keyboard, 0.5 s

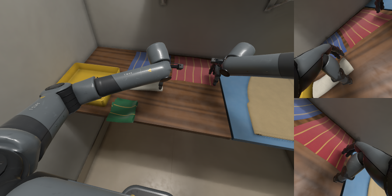R 369 490 553, -1 100 -6, 20 6 98, 80, tips 17 -2 124, 28 94 125, 6 95 125, -13 40 67. L 76 472 507, 0 100 -9, -19 -9 -98, 80, tips 17 1 124, 28 -95 124, 6 -95 125, -13 -40 66. Base. Head 11 50. Camera 547, 0 77 64, 100 0 0

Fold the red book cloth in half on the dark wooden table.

R> f2 w2 x1 L> d47 f3 w41 x1
